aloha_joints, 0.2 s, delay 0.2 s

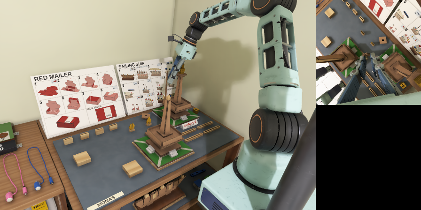R joints 41 35 29 82 5 63 -82, 590 -117 295, 17 32 -93, 89 -46 0, 15. Torso joints 423. Base. Camera -141 525 674, 69 -55 -48, -59 -81 8
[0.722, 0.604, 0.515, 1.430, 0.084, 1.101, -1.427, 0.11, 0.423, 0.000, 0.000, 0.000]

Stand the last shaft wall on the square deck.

[0.863, 0.520, 0.622, 1.614, 0.065, 1.120, -1.681, 0.08, 0.423, 0.000, 0.000, 0.000]
